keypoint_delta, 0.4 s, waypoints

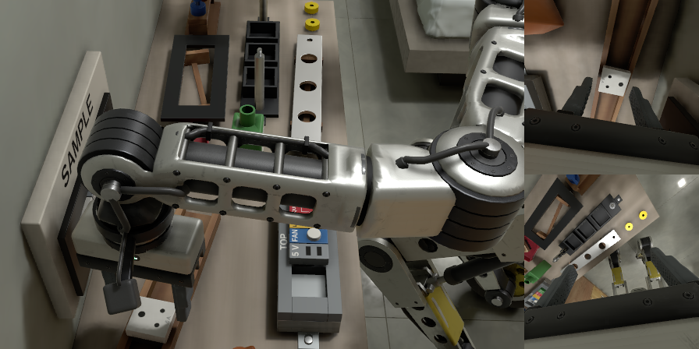R 58 362 941, 0 100 0, 48 0 88, 110. L -110 568 378, 0 100 0, -98 0 22, 56. Base. Camera 627, 0 71 71, 100 -1 0

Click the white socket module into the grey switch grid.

R500500500 L495524500502501500502500499 B500500500
